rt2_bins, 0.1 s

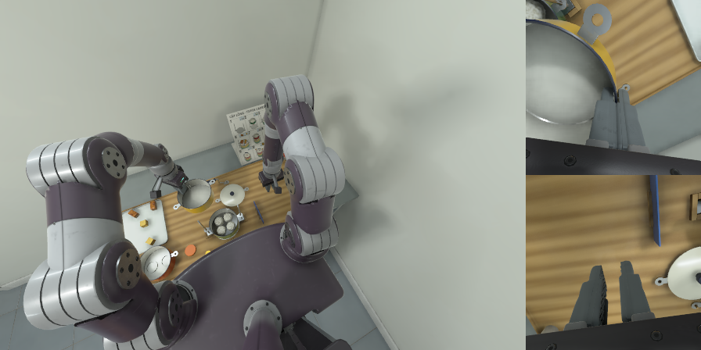R 337 -237 161, -1 0 -100, 4 100 0, 18. L 457 110 234, 1 1 -100, 73 68 1, 4. Base. Camera 5 -32 887, 47 -24 -85, -45 -89 0

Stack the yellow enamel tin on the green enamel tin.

0 128 128 128 128 128 128 205 114 116 133 128 128 119 255 128 128 128
